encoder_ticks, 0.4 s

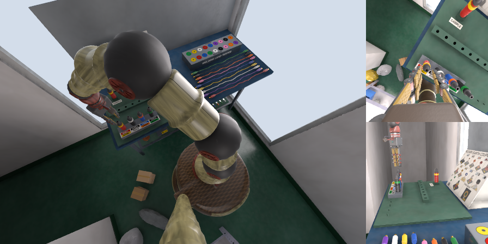R joints -36 16 24 91 -1 48 1, 509 337 1040, 2 -1 -100, 58 -82 2, 31. Torso joints 268. Camera 30 167 1736, 36 -21 -91, -48 -88 1
1644,2226,2325,3081,2034,2597,2062,31,268

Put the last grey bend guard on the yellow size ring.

1644,2205,2300,3071,2035,2655,2060,60,268
